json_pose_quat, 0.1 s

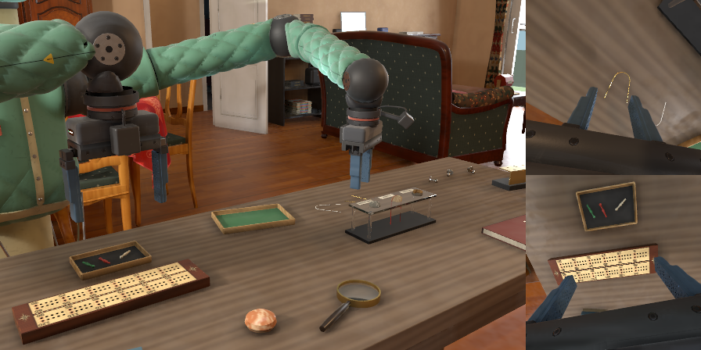R 770 10 128, 0 0 -100, 0 100 0, 110. L 733 553 43, 0 0 -100, 36 -93 0, 45. Camera 1414 -247 370, -75 59 -29, 62 78 0
{"right": {"position": [0.770, 0.010, 0.128], "rotation": [0.001, 0.000, -1.000, 0.001], "gripper": 0.110}, "left": {"position": [0.733, 0.553, 0.043], "rotation": [0.002, -0.983, -0.182, 0.000], "gripper": 0.045}}

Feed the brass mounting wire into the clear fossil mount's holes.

{"right": {"position": [0.771, 0.011, 0.127]}, "left": {"position": [0.734, 0.552, 0.040], "rotation": [0.002, -0.983, -0.183, -0.001]}}
